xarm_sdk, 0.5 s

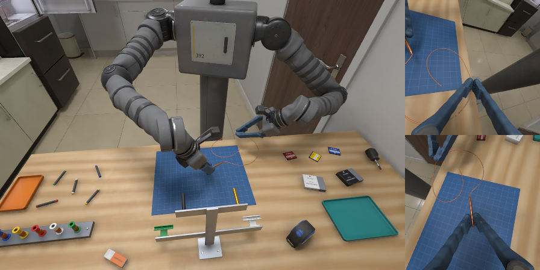R 522 74 908, -32 34 -88, 72 70 1, 5. L 324 166 915, -16 -71 -68, -97 -1 24, 0. Camera 933 140 1462, -71 -15 -69, -22 98 1
right.set_servo_cartesian([521.8, 74.4, 907.6, 179.6, -27.9, 134.4])
right.set_gripper_position(31)
left.set_servo_cartesian([324.5, 166.1, 915.2, 160.4, -43.4, -75.6])
left.set_gripper_position(0)

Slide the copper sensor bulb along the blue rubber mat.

right.set_servo_cartesian([524.7, 64.6, 907.5, 179.8, -27.5, 140.3])
right.set_gripper_position(0)
left.set_servo_cartesian([328.7, 168.8, 915.7, 160.5, -43.4, -81.1])
